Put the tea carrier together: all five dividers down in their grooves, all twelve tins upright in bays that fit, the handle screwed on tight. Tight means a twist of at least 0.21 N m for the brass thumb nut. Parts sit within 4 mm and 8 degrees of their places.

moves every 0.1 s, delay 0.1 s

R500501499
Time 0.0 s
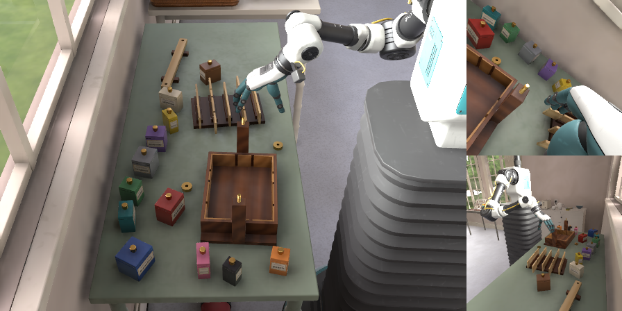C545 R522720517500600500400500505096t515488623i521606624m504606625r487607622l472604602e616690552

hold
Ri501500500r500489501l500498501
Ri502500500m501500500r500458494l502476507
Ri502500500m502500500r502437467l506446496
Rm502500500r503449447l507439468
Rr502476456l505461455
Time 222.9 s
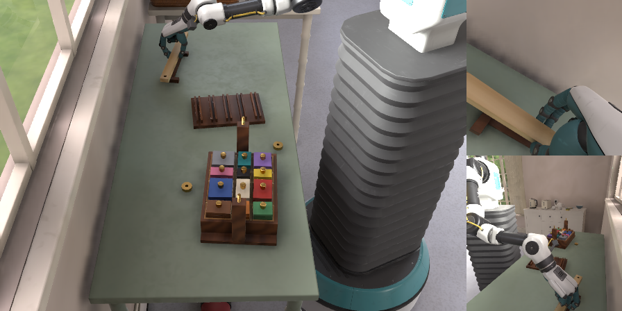C545 R454743621498600500401498516024t515526624i524564625m506564626r490540560l479540554e560689617

R507452489500508500500
R511457484500508500500r500501498l500501498
R513465480500507499500
R514480480500504499500
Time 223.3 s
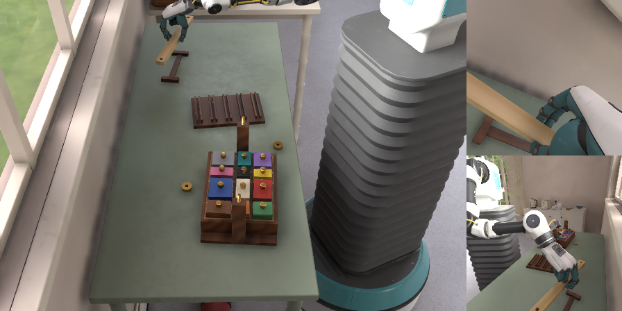C545 R457725617498600501404498527024t515526624i524564625m506564626r490541558l479540552e561686623

R511491483r499501499l500501499
hold
hold
Rr500502499
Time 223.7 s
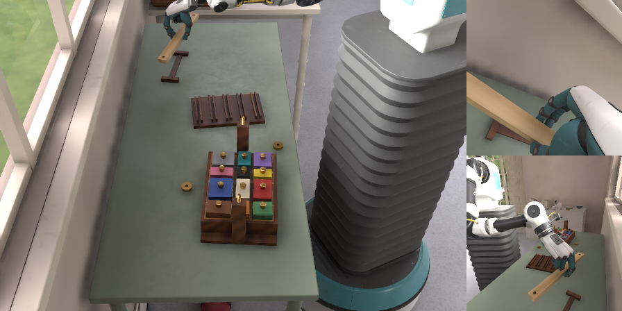C545 R461721612498600501404498529024t515526624i524564625m506564626r490542556l478542551e563687623

hold
hold
B499503507
B498509519
B496515533
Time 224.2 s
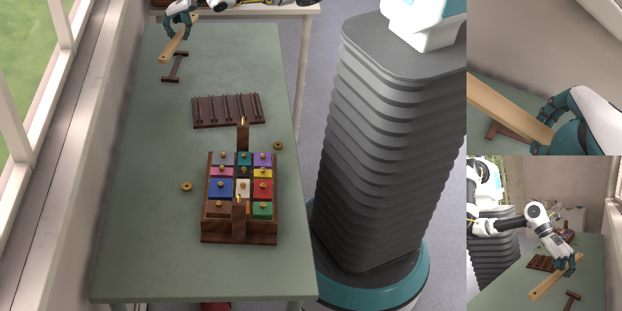C545 R460721611499600501404499528024t515526624i524564625m506564626r490543556l478542550e563687622

B494520545
R502499497 B493526557
B491531566
B490533572
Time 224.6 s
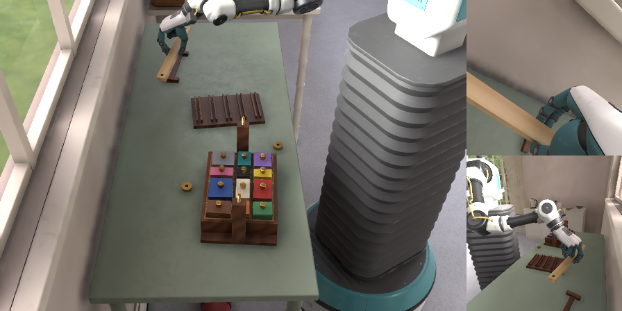C545 R458721584499600500401499516024t515526624i524564625m506564626r490543556l478542550e559687608

B489534576
B489535579
B489535579
B490534575
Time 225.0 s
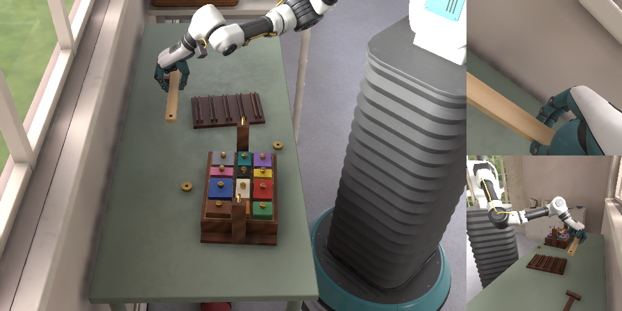C545 R463721537499600500400499495024t515526624i524564625m506564626r490543556l478542550e556687583

B491531568
B492527559
B494522550
R500500502499501500500 B495517538
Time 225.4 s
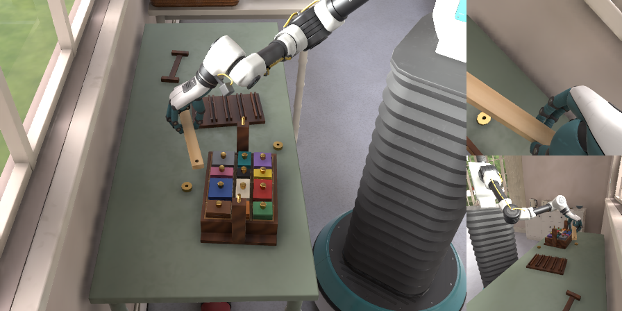C545 R476721496498600500403499475024t515526624i524564625m506564626r490543556l478542550e558687559

B497511524
B499505511
R501501500
hold
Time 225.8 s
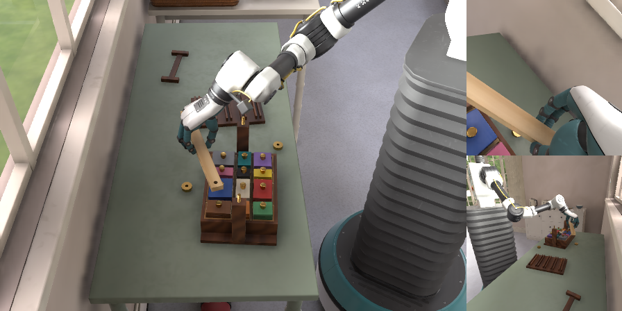C545 R484721481498600499405498468024t515526624i524564625m506564626r490543556l478542550e560687550

hold
hold
hold
R503490499500502500500
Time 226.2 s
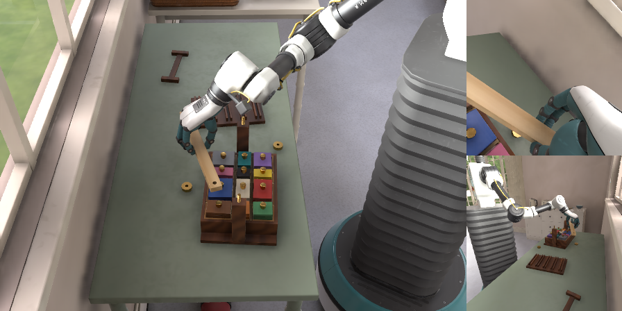C545 R483721481499600499405498468024t515526624i524564625m506564626r490543556l478542550e560687550

R505480499500504500500
R513469494500508500500
R524467489500512500500
R536471483500516500500
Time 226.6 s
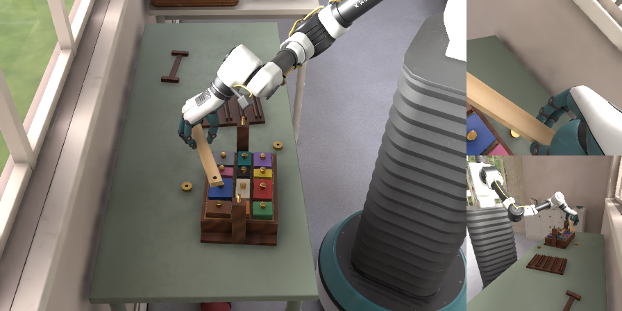C545 R485715481499600499404498473024t515526624i524564625m506564626r490543556l478542550e559686550

R544481481501517500500
R548492479501517500500
R547499479501515500500
R534509485501510500500
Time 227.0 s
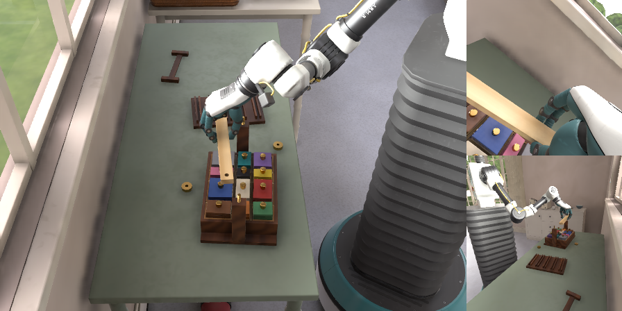C545 R500706474498600500400498495024t515526624i524564625m506564626r490543556l478542550e568695535

R520516492501506500500
R507514498
hold
R501501500
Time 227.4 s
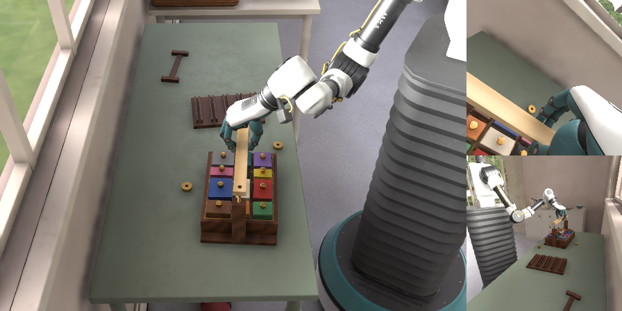C545 R510711470498600501400498505024t515526624i524564625m506564626r490543556l478542550e579700526

hold
hold
R502500499
hold
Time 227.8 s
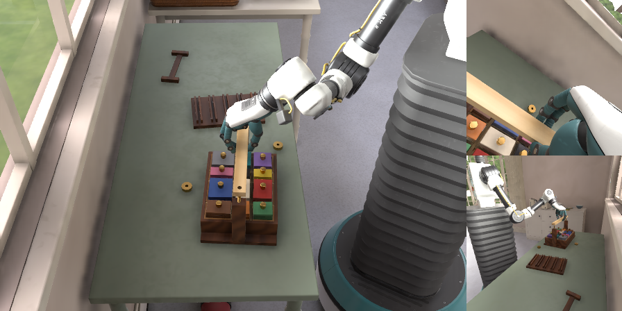C545 R509711470498600501400498505024t515526624i524564625m506564626r490543556l478542550e579700525

R501502500
R500503500
R501505500
R501506500
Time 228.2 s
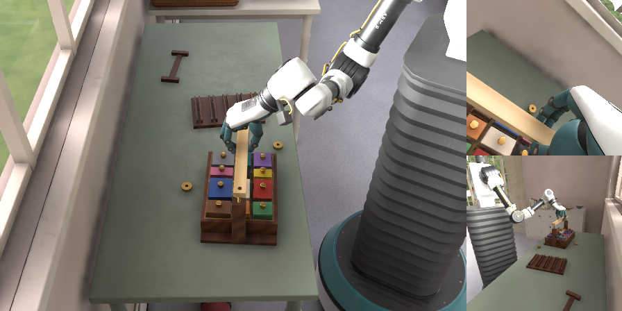C545 R509711470498600501400498505024t515526624i524564625m506564626r490543556l478542550e579700526

R502507500
R501507500
R501505500
hold
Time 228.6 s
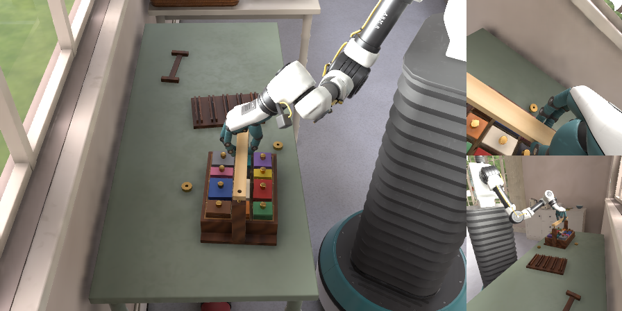C545 R509714470498600501400498505024t515526624i524564626m506564626r490543556l478542550e580701526

hold
hold
R501496500
R501493500
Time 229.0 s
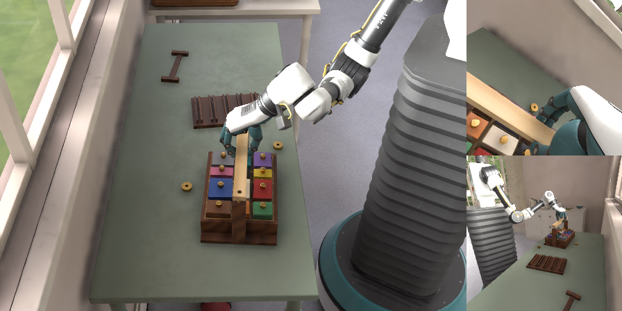C545 R509714470498600501400498505024t515526624i524564626m506564626r490543556l478542550e580701526

R501490500
R502492500
R502494500
hold
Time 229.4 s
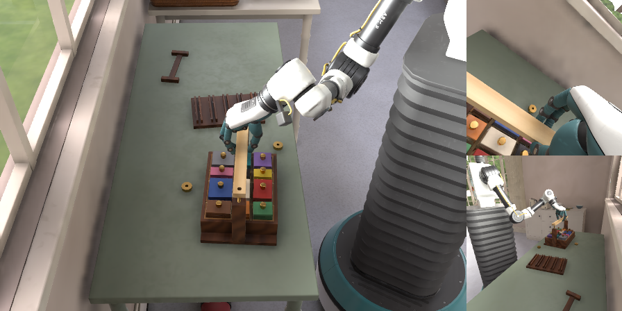C545 R509711470498600501400498505024t515526624i524564626m506564626r490543556l478542550e579700526

hold
hold
R501502500
R500503500500500501500
R501505500
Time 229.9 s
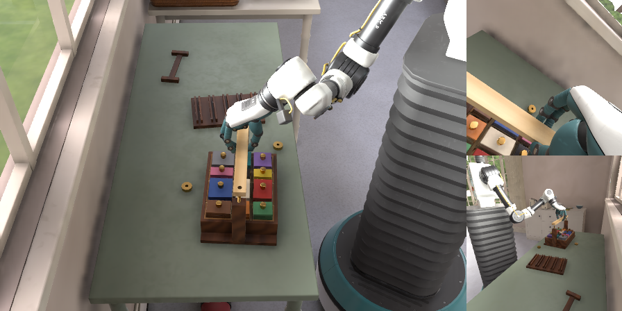C545 R509711470498600501400498505024t515526624i524564626m506564626r490543556l478542550e579700525

R501507500
R502508500
R501507500
R501505500
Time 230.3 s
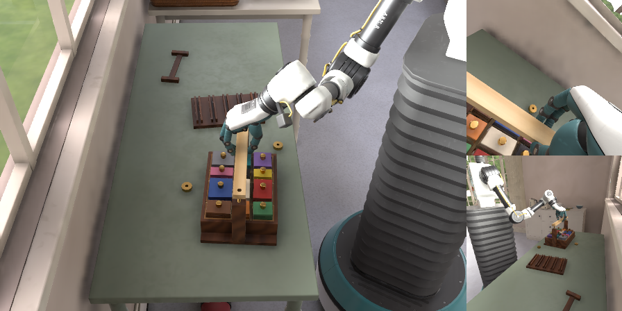C545 R509713470497600501400497505024t515526624i524564626m506564626r490543556l478542550e580701526

hold
hold
hold
R501506500
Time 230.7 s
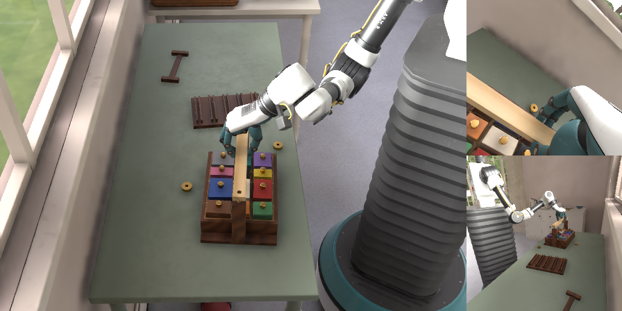C545 R509714470497600501400497505024t515526624i524564626m506564626r490543556l478542550e580701526

R501511500
R501514500
R501510500
R502507500
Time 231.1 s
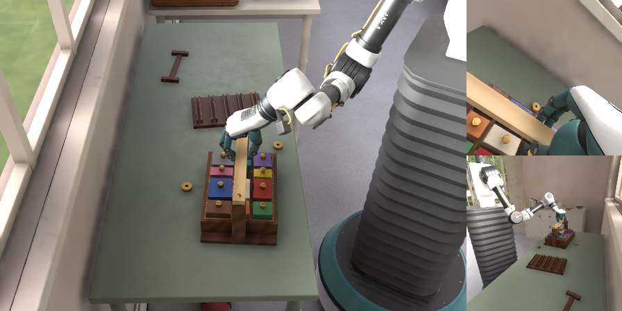C545 R509718470497600501400497505024t515526624i524564626m506564626r490543556l478542550e581701527

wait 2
R501501500
hold
Rt500507499i499496499m500496499
Rt500501500i500501500m500500501
Rt500498500i500502500m500502500
Rt500496500i500504500m500504500
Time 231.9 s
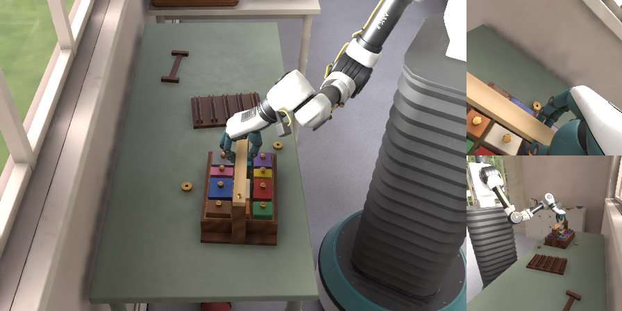C545 R509719470497600501400497505026t515525624i524565626m506565626r490543556l478542550e582702527

Rt500491500i500511500m500511499r500499502l500499501
R501501500i500509500r500496503l500498505
Rt500497500m500506499r500499505l500499504
Rr500499504l501498504
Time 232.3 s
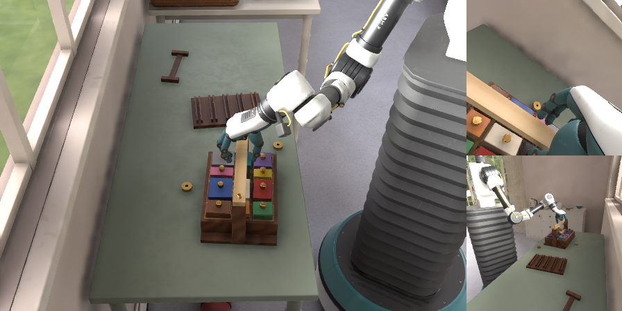C545 R509719470497600501400497505044t515517624i524575626m506576626r490541558l478540553e582702527

Rr500501505l501499504
Rr500499505l501499504
hold
Rr500500502
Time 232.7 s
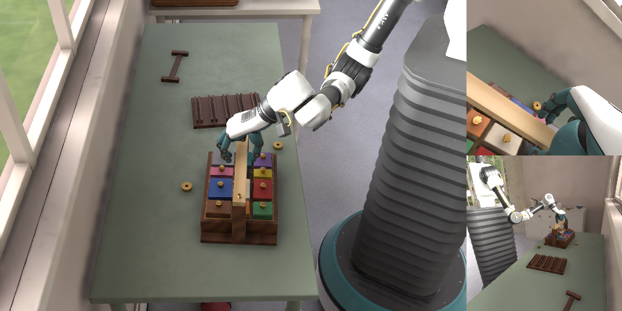C545 R509719470497600501400497505043t515518624i524576626m506576625r490540564l479539558e582702527

R501496500r500500501l500500501
R501488500
R495479501500497500500
R485475504500492500500
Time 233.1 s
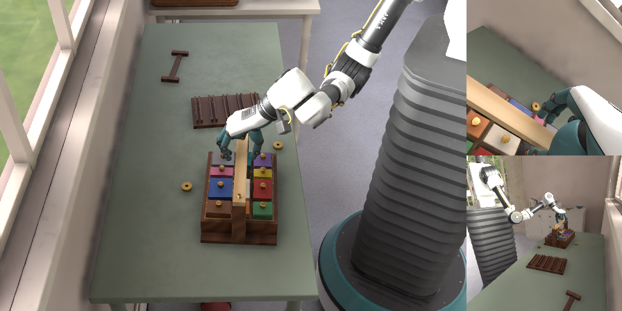C545 R509716470497600501400497505043t515518624i524576626m506576625r490540566l479539559e581701527

R474479507500487500500i500499500m500499500
R466490510500484500500
R464502510500482499500
R463509510500481499500
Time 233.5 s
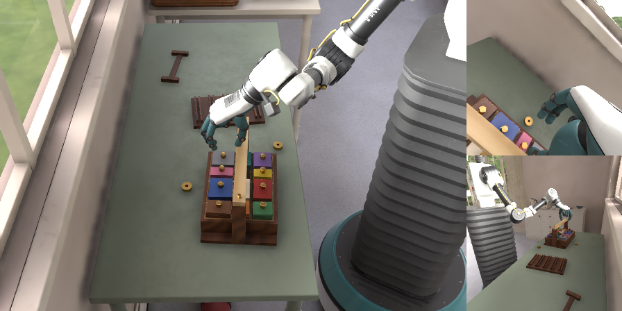C545 R498710473498600501401498487042t515518624i524575626m506575625r490540566l479539560e570696534

R465514510500481500500
R466519509499481500500
R470526508499481500500
R473532507499481500500
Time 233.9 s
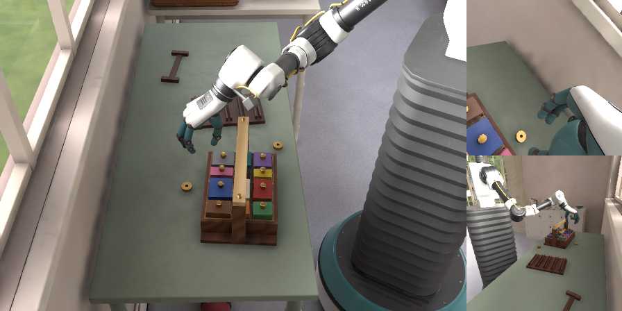C545 R484716476499600500407499462042t515518624i524575626m506575625r490540566l479539560e560688545

R477538507500481500500
R482542505500481500500
R487545503500481500500
R492548502500482500500
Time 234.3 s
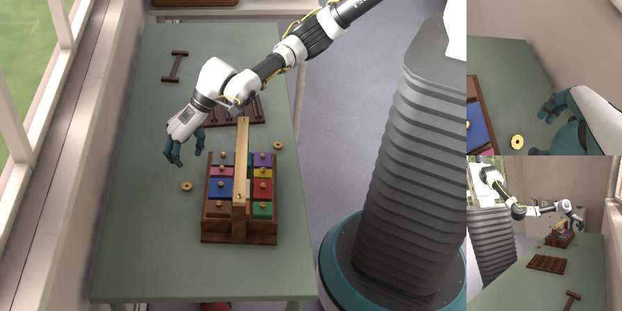C545 R475730479500600500420500440042t515518624i524575626m506575625r490540566l479539560e557685546

R495545501500485500500
R498538501500491500500
R501525500499496501500
R502513500
